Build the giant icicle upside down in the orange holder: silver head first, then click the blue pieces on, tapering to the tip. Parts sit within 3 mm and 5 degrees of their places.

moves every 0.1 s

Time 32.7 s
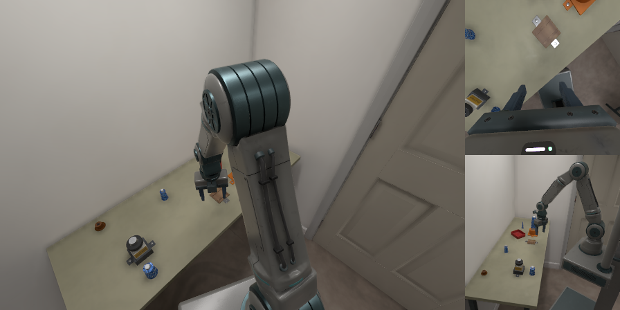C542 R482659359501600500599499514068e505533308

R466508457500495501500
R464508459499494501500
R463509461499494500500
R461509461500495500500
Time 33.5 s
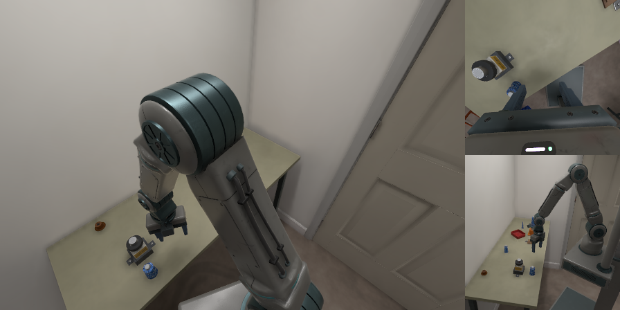C542 R450667326500600501596499528068e488535297

R460512465499498500500
R461515467500498500500
R467520471
R475522478
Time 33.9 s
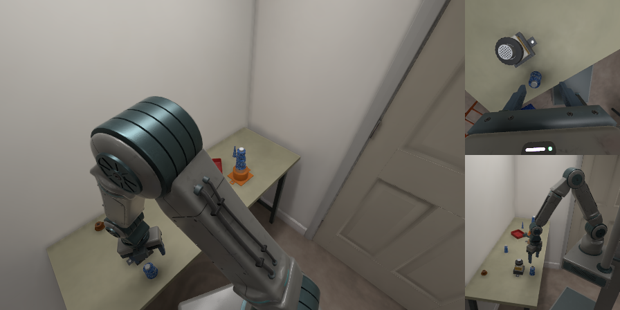C542 R434673312501600500595499531068e476540293

R487518489
R496511497
R500505500
R500503500
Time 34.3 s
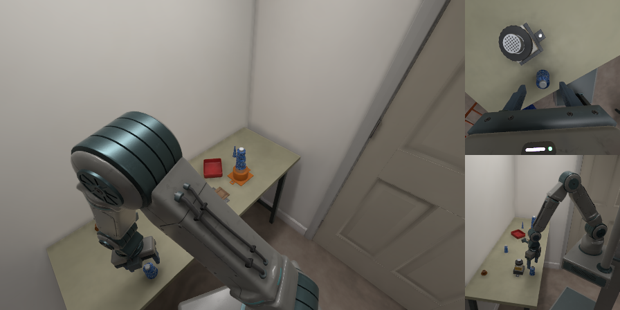C542 R430679309500600500595499531068e470544293

hold
hold
hold
hold
R502509500
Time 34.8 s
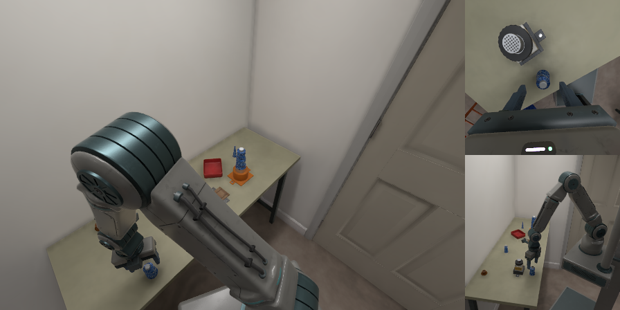C542 R430679309500600500595500531068e470544293

R503519500
R502523501
R501521501500500500480
R501518500
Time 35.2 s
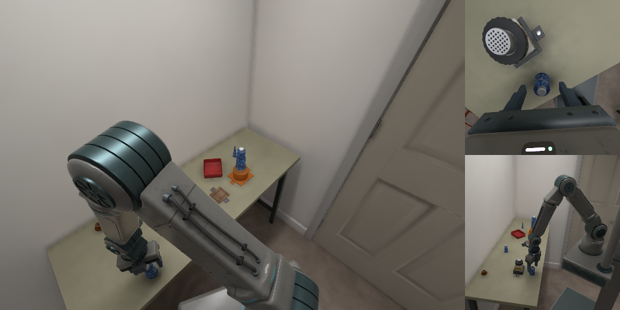C542 R431687309501600500595499531053e465549295

R500515500
R500509500
hold
hold
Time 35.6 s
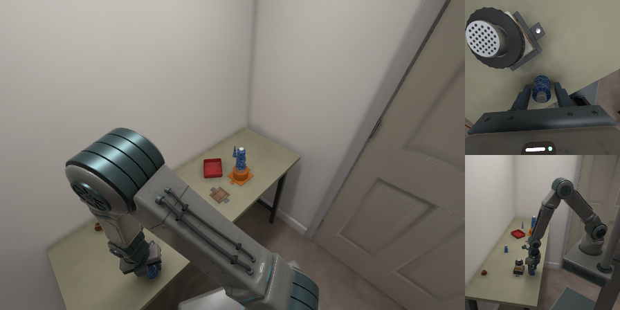C542 R431692309500600500595500531048e462552296

R501499500500500500460
R500500500500500500460
R500500500500500500460
R500500500500500500490
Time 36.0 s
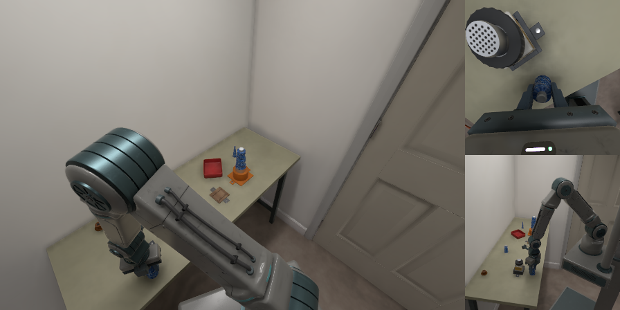C542 R431692309500600500595500531034e462552296

R500498500500500500490
R501490501500500500490
R504481505
R512473516
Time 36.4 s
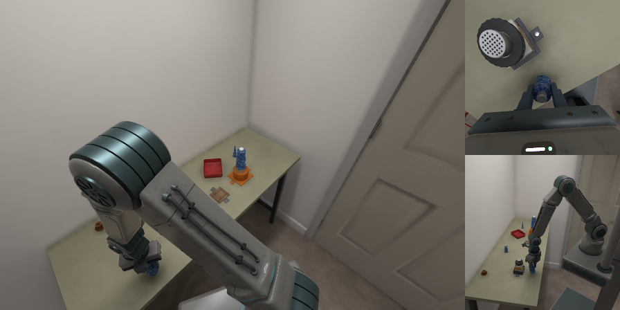C542 R432686310500600500595500531034e465549296

R520470528
R526470537
R528473540
R529476541
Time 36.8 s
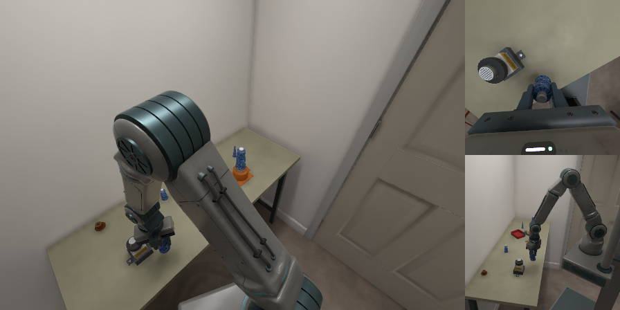C542 R443674326500600500595500531034e479541301

R530478542
R530479543
R530479543
R530480543
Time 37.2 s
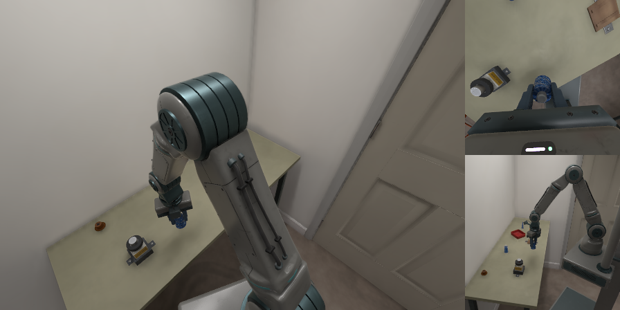C542 R455665344500600500595500531034e491537307

R531481543
R531482543
R531482543
R530482543
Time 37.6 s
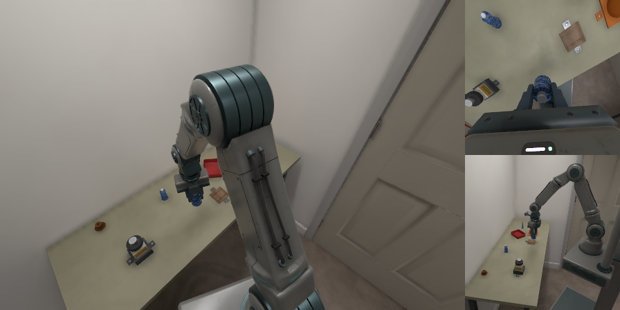C542 R468657362500600500595500531034e501535311

R530482544
R531483543500500499500
R531483543
R531483544
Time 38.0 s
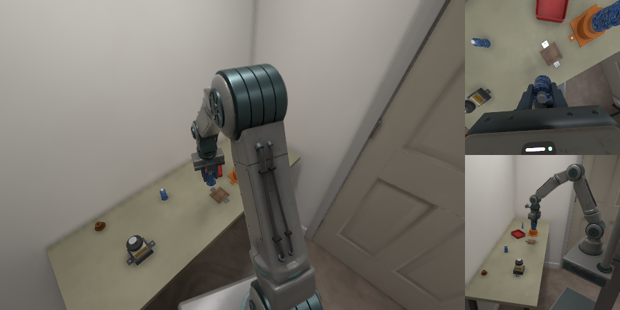C542 R481650381500600500595500531034e507537317

R531484544
R531485544
R531484544
R531485544
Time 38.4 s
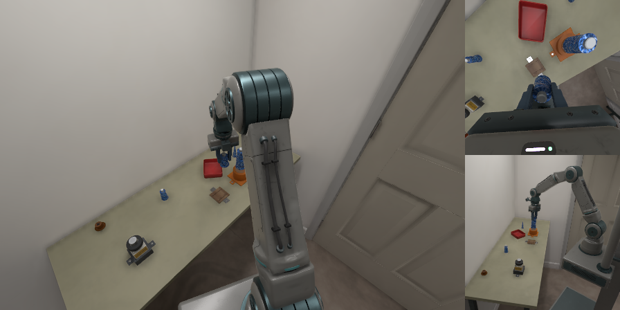C542 R494643399500600500595500531034e512540324

R531486543
R531488544
R530490543
R526496538
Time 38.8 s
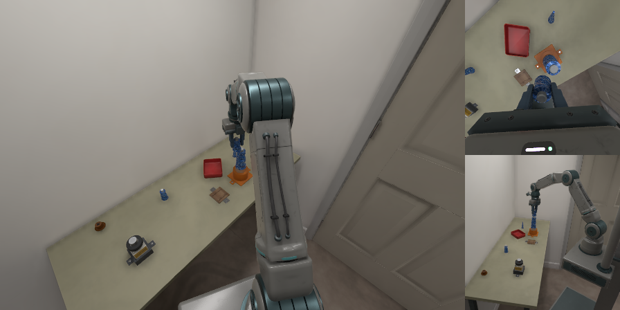C542 R507638418500600500595500531034e517548335

R520502529
R512506516
R504507506
R500505501
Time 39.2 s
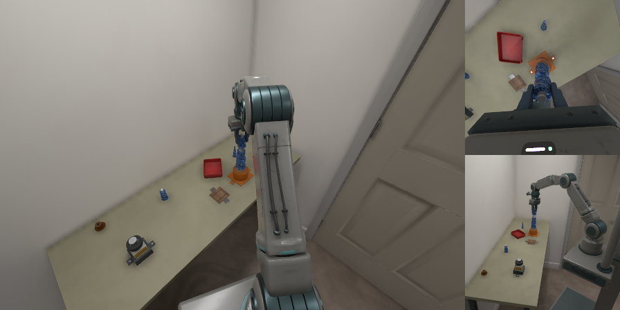C542 R511640424500600500595500531034e519554341

R499503499500500499500
hold
R500500500
hold
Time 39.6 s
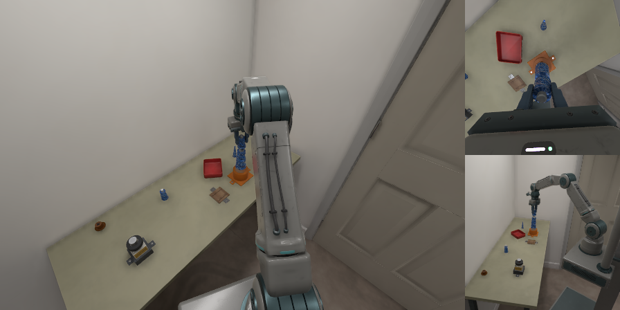C542 R511641424500600500595500531034e518554341

hold
R500505500500500502500
R500510500500500504500
R501513500
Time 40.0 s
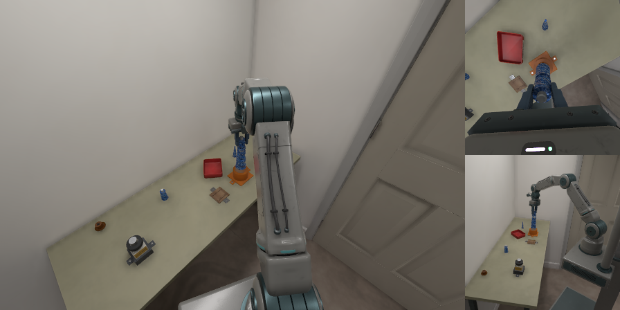C542 R511644424497600500595503531034e519555342

R501511500500500502500
R500508499
R500506500500500500500
R500504500
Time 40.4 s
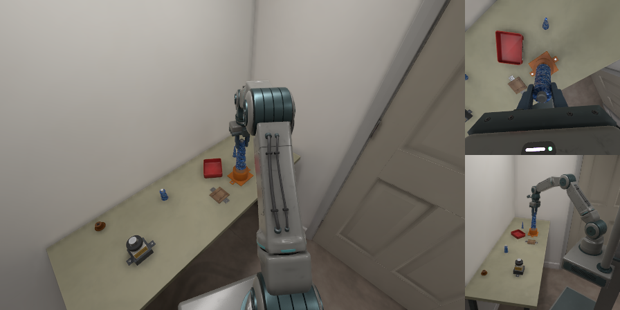C542 R511647424496600500595504531034e520556343

R500504500
R500506500
R500507500
hold
R500508500
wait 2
R500509499
hold
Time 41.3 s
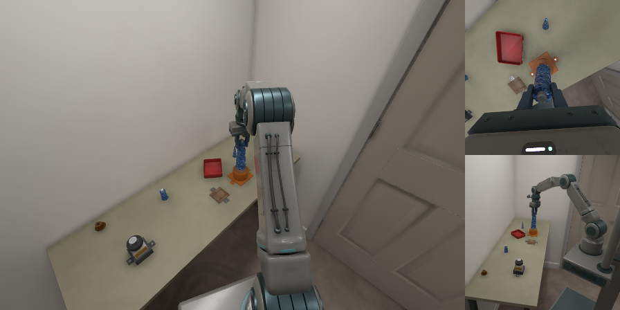C542 R511647424496600501595504531034e520556343

R500510499
hold
hold
R500511499
R500512499
hold
hold
R500514499
R500515499
R500516499
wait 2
R500517499
R500518499
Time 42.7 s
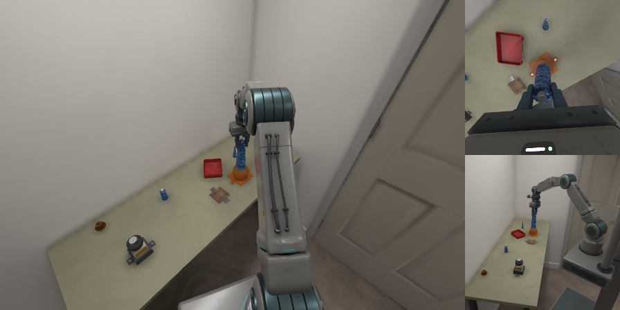C542 R511647424496600501595503531033e520556344

hold
hold
R500518499
hold
hold
R500519499
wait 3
R500511499
